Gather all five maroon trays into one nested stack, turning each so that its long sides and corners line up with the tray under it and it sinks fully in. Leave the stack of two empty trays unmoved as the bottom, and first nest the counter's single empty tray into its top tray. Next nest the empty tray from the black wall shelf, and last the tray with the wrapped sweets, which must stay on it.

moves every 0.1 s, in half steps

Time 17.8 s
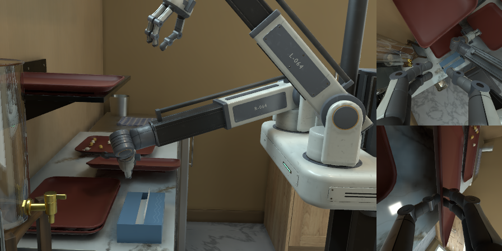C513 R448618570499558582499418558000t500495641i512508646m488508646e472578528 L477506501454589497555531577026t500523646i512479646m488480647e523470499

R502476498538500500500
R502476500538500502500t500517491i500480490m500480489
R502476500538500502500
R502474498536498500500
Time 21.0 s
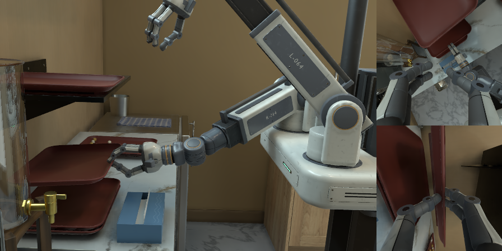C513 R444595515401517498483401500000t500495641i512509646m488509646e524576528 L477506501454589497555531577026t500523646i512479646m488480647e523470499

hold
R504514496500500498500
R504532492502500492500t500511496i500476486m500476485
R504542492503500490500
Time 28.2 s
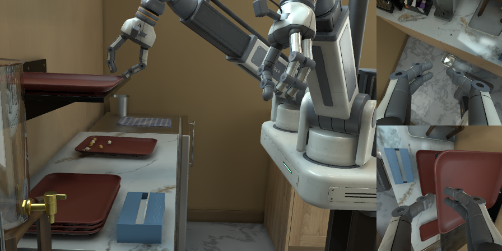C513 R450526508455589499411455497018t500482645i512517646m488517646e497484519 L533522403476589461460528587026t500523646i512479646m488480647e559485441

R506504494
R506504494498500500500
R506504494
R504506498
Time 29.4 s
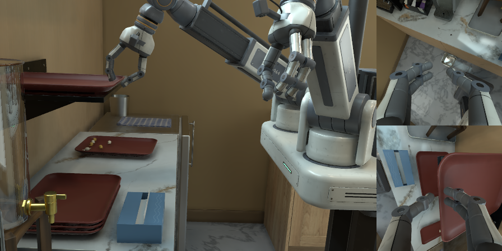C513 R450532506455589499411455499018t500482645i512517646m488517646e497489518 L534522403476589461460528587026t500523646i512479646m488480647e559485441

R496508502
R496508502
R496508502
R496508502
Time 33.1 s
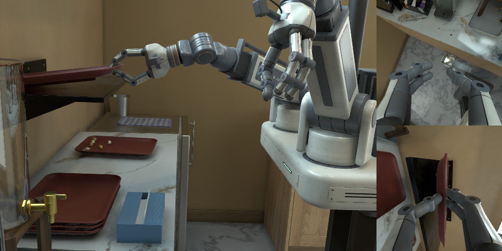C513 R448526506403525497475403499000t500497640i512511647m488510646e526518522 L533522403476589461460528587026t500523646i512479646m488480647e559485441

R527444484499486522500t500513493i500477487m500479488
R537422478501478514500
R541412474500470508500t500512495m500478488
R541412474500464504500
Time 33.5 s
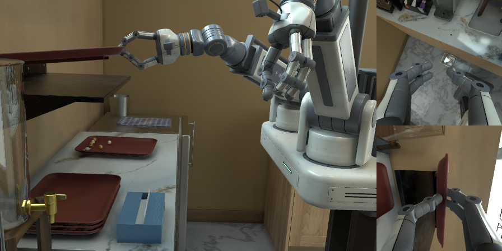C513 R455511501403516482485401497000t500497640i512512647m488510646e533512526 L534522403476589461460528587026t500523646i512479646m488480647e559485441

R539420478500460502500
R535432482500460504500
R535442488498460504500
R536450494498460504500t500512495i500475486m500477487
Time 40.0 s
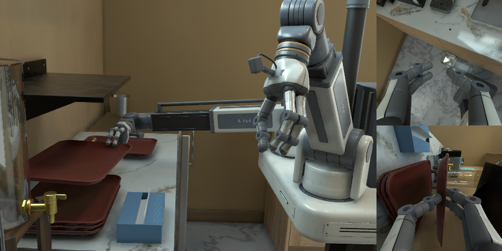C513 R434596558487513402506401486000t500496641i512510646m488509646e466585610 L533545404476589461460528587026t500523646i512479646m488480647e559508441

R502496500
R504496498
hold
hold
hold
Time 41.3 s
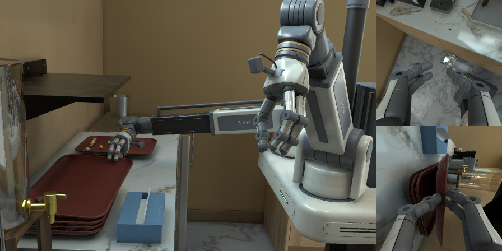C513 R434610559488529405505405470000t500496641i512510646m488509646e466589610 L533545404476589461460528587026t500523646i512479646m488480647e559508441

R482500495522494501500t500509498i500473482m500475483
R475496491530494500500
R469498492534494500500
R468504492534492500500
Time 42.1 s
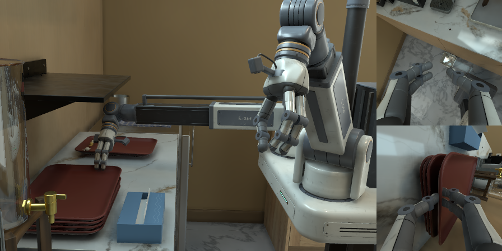C513 R424616557496565424508425435000t500493643i512508645m488507644e451575599 L533545404476589461460528587026t500523646i512479646m488480647e559508441

R502508500t500504498i500494497m500494497
Rt500500499i500501500m500501500
Rt500499500i500503501m500503501
Rt500498499i500504500m500504500
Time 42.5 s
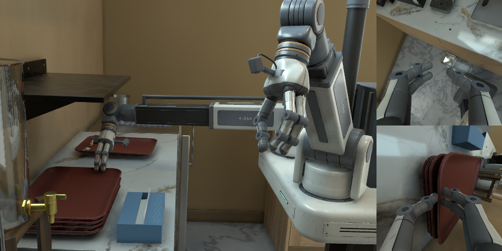C513 R424617557496567426508426433001t500491644i512510645m488509645e451575598 L533545404476589461460528587026t500523646i512479646m488480647e559508441

Rt500497499i500505500m500505500
Rt500489501i500509501m500510501
Rt500489502i500508501
Rt500491502i500507501m500507501
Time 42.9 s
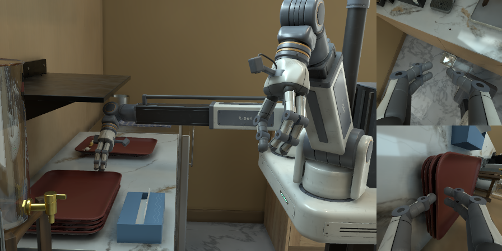C513 R424616557496567426508426433015t500485643i512518646m488517646e451575598 L534545403476589461460528587026t500523646i512479646m488480647e559508441

Rt500491503i500504501m500504501
Rt500490503
Rt500489503
Rt500488503m500501500
Rt500487503
Rt500487504
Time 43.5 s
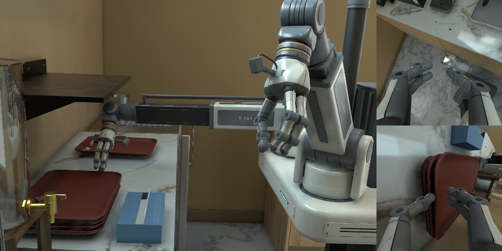C513 R424616557496567425508426433021t500483644i512520647m488520646e451575598 L534545403476589461460528587026t500523646i512479646m488480647e559508441

R500502504t500486504
R501492518t500485504
R504480534t500493503i500498500m500498500
R509468550502504498500t500506498i500497499
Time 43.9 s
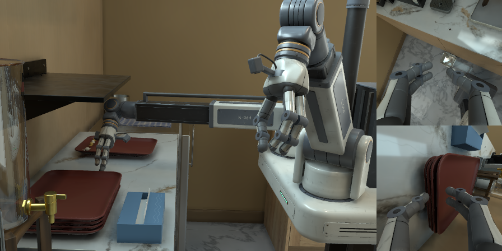C513 R424613562496567426507426433031t500472647i512520647m488520646e451573601 L533545404476589461460528587026t500523646i512479646m488480647e559508441

R515468561502512496500t500517495i500493498m500494498
R526480579504524492500t500506498i500499500m500500501
R535490590505534490500t500508498i500494499m500494499
R541498596507540488500t500498502i500501501m500500501
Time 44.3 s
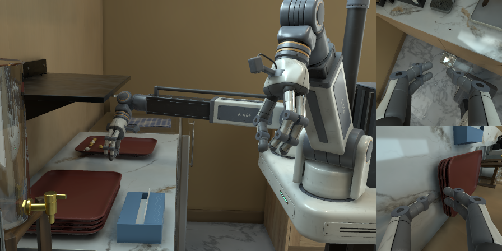C513 R430610580485570430489428431015t500484644i512515646m488516646e460568613 L534545404476589461460528587026t500523646i512479646m488480647e559508441

R543502598509542485500t500503499i500497499m500497499
R545502598509544487500t500497502i500502501m500501501
R545502598509544487500t500498501i500502501
R545504598507544488500
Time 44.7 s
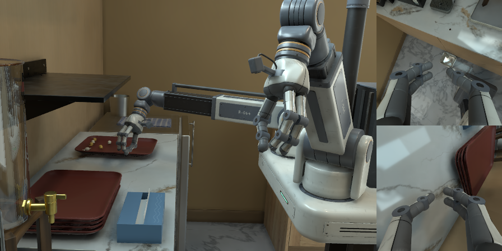C513 R439611602471576442459435436017t500482645i512516646m488517647e477566625 L534545404476589461460528587026t500523646i512479646m488480647e559508441

R543504598507546490500m500501500
R543502598509546489500
R545502598509544489500
R543504596507544490500
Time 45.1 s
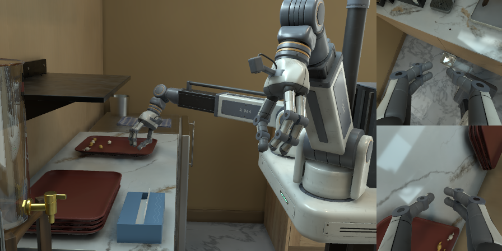C513 R448612624460581458435442451018t500482646i512517647m488517647e492564635 L534545404476589461460528587026t500523646i512479646m488480647e559508441

R543504596507546490500
R543504596510546491500
R543506596510546491500
R541508598510546491500
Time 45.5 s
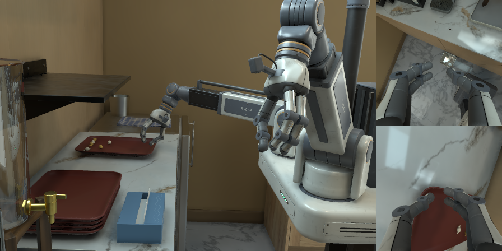C513 R457614645454586478418450474018t500482646i512517647m488517647e504563642 L534545404476589461460528587026t500523646i512479646m488480647e559508441

R537512598510544491500
R533516594508544494500
R527518587508542496500
R520516565506532496500
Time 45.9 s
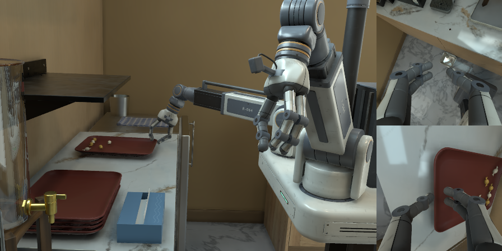C513 R464618666454589497411454499018t500482646i512517647m488517647e510564649 L534545404476589461460528587026t500523646i512479646m488480647e559508441

R512510541504520498500
R505504520
R500500504502502500500
hold
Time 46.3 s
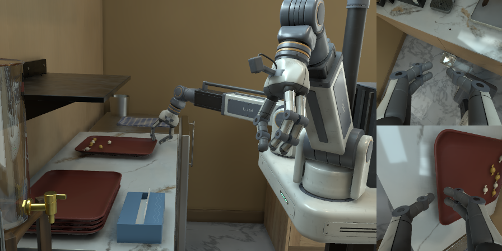C513 R465619670455589501411455503018t500482646i512517647m488517647e510566652 L534545404476589461460528587026t500523646i512479646m488480647e559508441

hold
hold
R502498500
R502502500
R502510500
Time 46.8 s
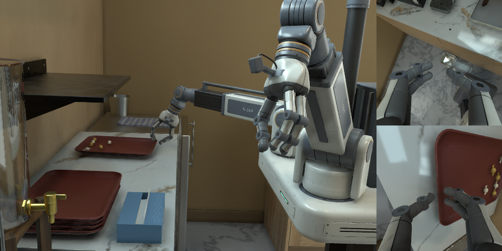C513 R465620670455589501411455503018t500482646i512517647m488517647e510566651 L534545404476589461460528587026t500523646i512479646m488480647e559508441

R496520500
R490528501
R486528501
R486524501
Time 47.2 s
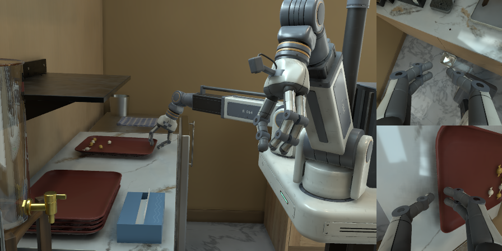C513 R463626670455589501411455503018t500482646i512517647m488517647e509571652 L534545404476589461460528587026t500523646i512479646m488480647e559508441

R488518501
R490512501
R494506500
hold
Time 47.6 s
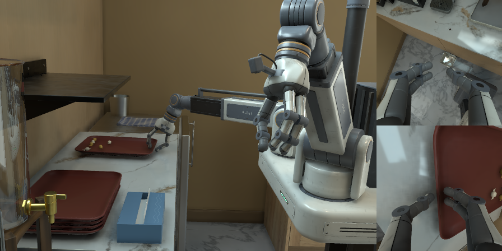C513 R461629670455589501411455503018t500482646i512517647m488517647e506573652 L534545404476589461460528587026t500523646i512479646m488480647e559508441

hold
Rt500504500i500496500m500496500
Rt500505500i500495500m500495500
Rt500505500i500495500
Rt500505500i500495500m500495500
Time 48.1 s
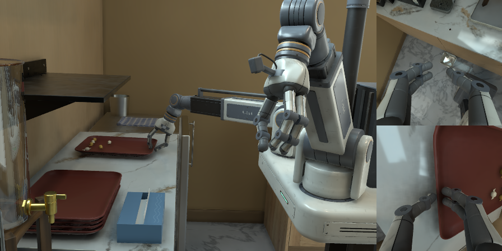C513 R461629670455589501411455503009t500486646i512512647m488513647e506574652 L534545404476589461460528587026t500523646i512479646m488480647e559508441

Rt500505500i500495500m500495500
Rt500505500i500495500m500495500
Rt500505500i500495500m500495500
Rt500503500i500499500m500499500
Rt500510495i500492496m500492496
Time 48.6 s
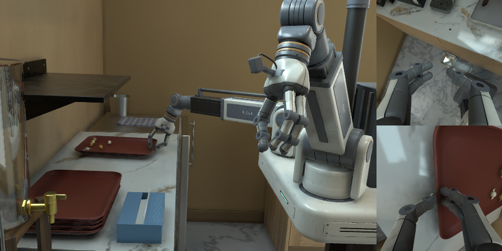C513 R461629670455589501411455503000t500491646i512509647m488509647e506573652 L534545404476589461460528587026t500523646i512479646m488480647e559508441

R500498500502500500500t500519489i500484492m500484492
R502498502t500526483i500478488m500479488
R515494513500496500500m500480489
R529490526500490500500i500479489m500479489
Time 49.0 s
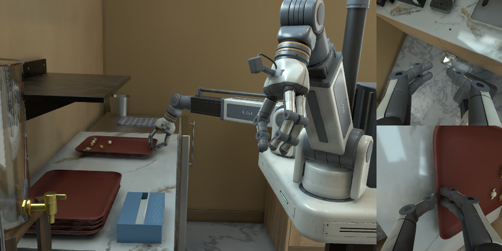C513 R462629671455589501411455502000t500494645i512507646m488507646e507573653 L533545404476589461460528587026t500523646i512479646m488480647e559508441

R538490544500482500500
R539492556500478500500
R535496562500476500500
R527500561500478500500
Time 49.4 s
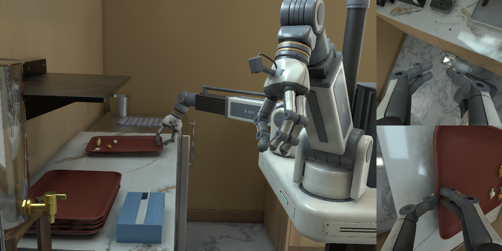C513 R470628682455589495412455488000t500494645i512507646m488507646e513573666 L534545404476589461460528587026t500523646i512479646m488480647e559508441

R516502545500482500500
R508502528500488500500t500519489i500484492m500484493
R503500514t500507497i500494498m500495498
R502498504t500499500i500501500m500501500
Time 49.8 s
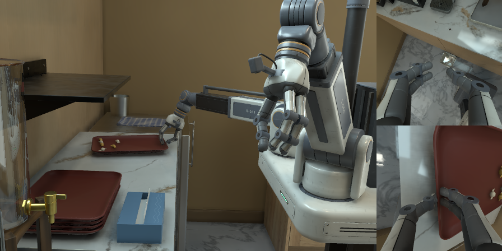C513 R472629689456589490413455480000t500493645i512507646m488507646e514574675 L534545404476589461460528587026t500523646i512479646m488480647e559508441

Rt500498500i500502500m500502500
Rt500497500i500503500m500503500
Rt500497499i500504499m500504499
Rt500487500i500511500m500511500
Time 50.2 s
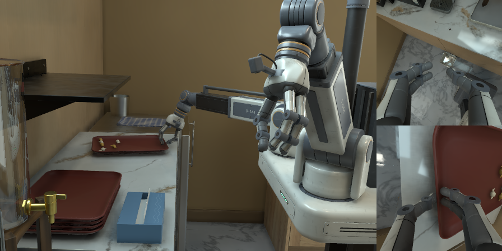C513 R472629689456589490413455480004t500489645i512510646m488510646e514573675 L534545404476589461460528587026t500523646i512479646m488480647e559508441

Rt500488500
Rm500508501
Rt500497500
Ri500502500
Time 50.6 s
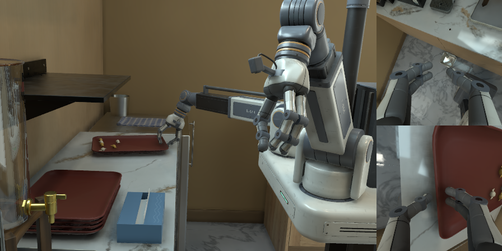C513 R472629689456589490413455480025t500478645i512521646m488520647e514573675 L534545404476589461460528587026t500523646i512479646m488480647e559508441

Rm500501500
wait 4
R500498498
hold
hold
hold
R508482502
R516464501
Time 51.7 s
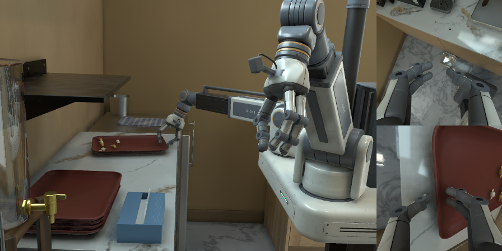C513 R472627689456589490413455480026t500478645i512521646m488521646e514572675 L534545404476589461460528587026t500523646i512479646m488480647e559508441

R516454497500506500500t500504499i500497499m500497499
R509452487500514498500t500503500i500497500m500497500
R488458469500528496500t500504499i500497499m500497499
R467470452502542494500t500511496i500491498m500491498
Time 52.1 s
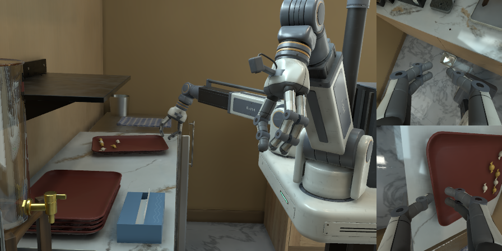C513 R473618686456590495411456490020t500481645i512518646m488518646e515564670 L534545404476589461460528587026t500523646i512479646m488480647e559508441

R455482440502552494500t500502500i500499500m500499500
R448488435500556496500t500507498i500495499m500495499
R446492431500556498500t500495503i500503502m500503502
R446496431502556500500t500496502
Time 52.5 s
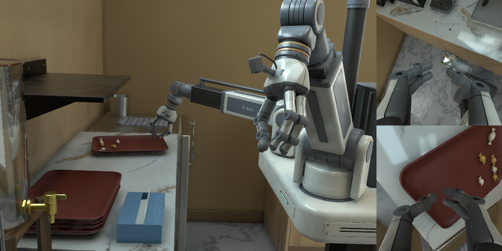C513 R462616673461591513413459526010t500487643i512514645m488514645e505562649 L534545404476589461460528587026t500523646i512479646m488480647e559508441

R446500431502558502500m500503501
R446502433500558502500
R444502433500558502500
R442504435502556502500
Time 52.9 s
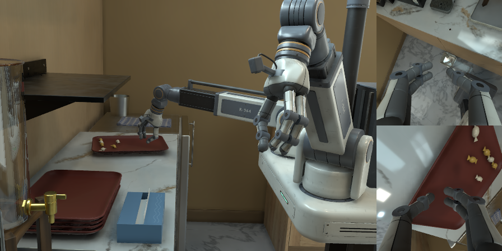C513 R450616659469591529432458560017t500482645i512517647m488517646e491562629 L534545404476589461460528587026t500523646i512479646m488480647e559508441

R441508441504556502500
R441512447504558502500
R441514455504556502500
R446514467502550502500
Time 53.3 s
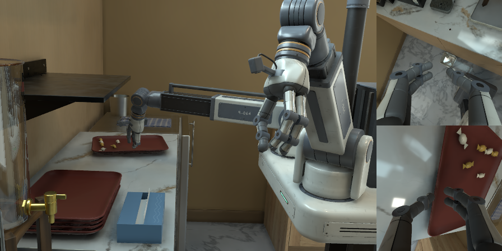C513 R437619647483589542462455581018t500482645i512517647m488517646e472565614 L534545404476589461460528587026t500523646i512479646m488480647e559508441

R461512480500538504500
R475508491500524504500
R490502497500512502500
hold
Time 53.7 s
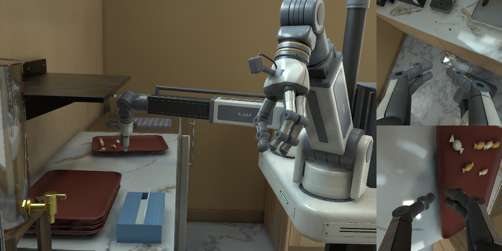C513 R431621644490589545481454587018t500482645i512517647m488517646e461567610 L534545404476589461460528587026t500523646i512479646m488480647e559508441

hold
hold
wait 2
R502498502
hold
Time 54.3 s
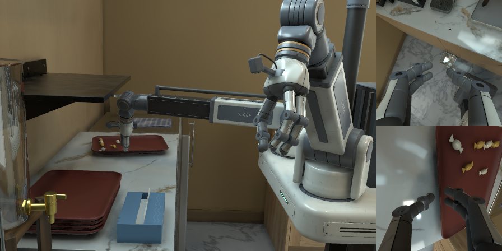C513 R431621645490589545481454587018t500482645i512517647m488517646e462567610 L534545404476589461460528587026t500523646i512479646m488480647e559508441

hold
hold
R494500500498500500500
R488506503
R488514507
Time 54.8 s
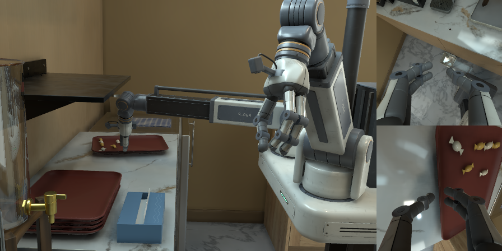C513 R430622645490589544481455587018t500482645i512517647m488517646e460568611 L534545404476589461460528587026t500523646i512479646m488480647e559508441

R492520508
R497522510
R499520512
R499516510
